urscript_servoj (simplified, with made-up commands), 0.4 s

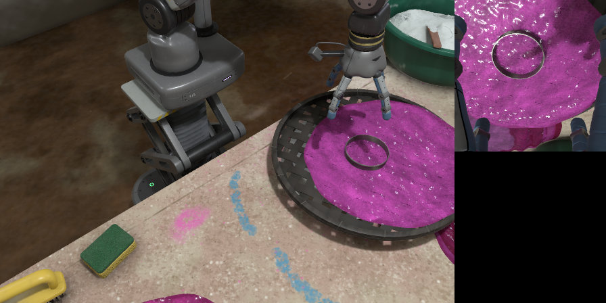R joints -17 45 53 1 78 -73, 504 154 204, 6 5 -100, 0 100 5, 126, tips 0 -72 123, 72 0 123, 0 73 123, -73 0 123. Torso joints 172. Camera 853 -404 742, -55 37 -75, 60 80 -5
servoj([-0.2958, 0.7785, 0.9212, 0.0255, 1.3651, -1.2786])
rq_move(0)
set_thumb([0.000, -0.072, 0.123])
set_index([0.072, 0.000, 0.123])
set_middle([0.000, 0.073, 0.123])
set_ring([-0.073, 0.000, 0.123])
set_torso([0.172])

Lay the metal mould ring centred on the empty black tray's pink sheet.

halt
